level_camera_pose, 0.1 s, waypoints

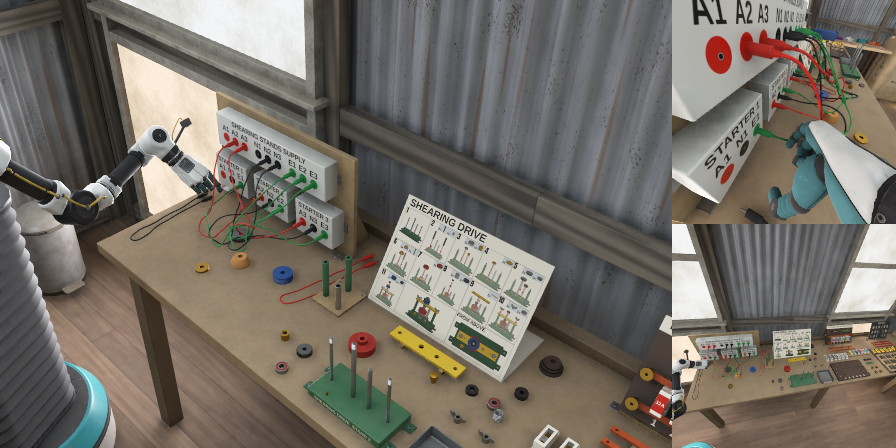R -381 1180 1804, 34 88 34, 72 -1 -70, 41, tips 14 9 117, 14 85 118, 7 44 74, -10 41 66, -21 39 59. Base. Camera 1271, 0 59 81, 100 0 0
R405795701534588534572499430041t500500500i500500500m500500500r500500500l500500500 B500500500

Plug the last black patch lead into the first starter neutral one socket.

R400798704534588534571500430041t500499500r500500499l501500500
